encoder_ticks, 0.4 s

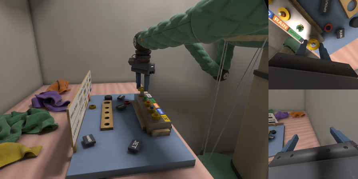R joints -6 8 -24 141 -26 -70 5, 595 -126 300, 93 -6 -37, 7 -94 34, 110. L joints 52 54 -78 115 62 -82 109, 622 251 108, -1 0 -100, 75 -66 0, 40. Torso joints 885. Camera 577 941 322, 11 -94 -31, -99 -12 1
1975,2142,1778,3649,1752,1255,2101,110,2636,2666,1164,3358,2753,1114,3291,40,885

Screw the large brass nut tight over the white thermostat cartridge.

1975,2142,1777,3649,1752,1255,2101,110,2622,2659,1158,3343,2734,1130,3285,34,886
